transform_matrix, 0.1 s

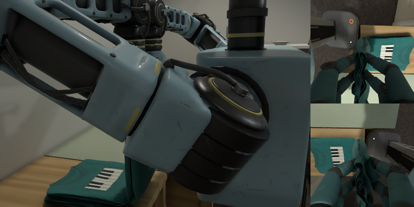R 286 -131 246, 0 0 -100, -100 -8 0, 1, tips 19 -4 131, 19 14 131, -19 9 131, -19 -8 132. L 275 1 246, 0 0 -100, 100 8 0, 2, tips 19 6 131, 19 -11 131, -19 -13 131, -19 5 133. Base. Camera 24 493 413, 37 -90 -25, -93 -37 -3
right matrix: 0.085 -0.996 -0.003 0.286 -0.996 -0.085 -0.003 -0.131 0.002 0.003 -1.000 0.246; gripper: 0.001; thumb: 0.019 -0.004 0.131; index: 0.019 0.014 0.131; middle: -0.019 0.009 0.131; ring: -0.019 -0.008 0.132
left matrix: -0.078 0.997 -0.001 0.275 0.997 0.078 0.001 0.001 0.001 0.000 -1.000 0.246; gripper: 0.002; thumb: 0.019 0.006 0.131; index: 0.019 -0.011 0.131; middle: -0.019 -0.013 0.131; ring: -0.019 0.005 0.133
base: 0.000 0.000 0.000

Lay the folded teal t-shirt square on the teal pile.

right matrix: 0.085 -0.996 -0.002 0.295 -0.996 -0.085 -0.002 -0.131 0.002 0.003 -1.000 0.237; thumb: 0.019 0.024 0.112; index: 0.019 -0.026 0.103; middle: -0.019 -0.029 0.101; ring: -0.019 0.032 0.099
left matrix: -0.078 0.997 -0.001 0.285 0.997 0.078 0.001 0.002 0.001 -0.001 -1.000 0.237; gripper: 0.000; thumb: 0.019 -0.023 0.112; index: 0.019 0.028 0.102; middle: -0.019 0.027 0.103; ring: -0.019 -0.037 0.097
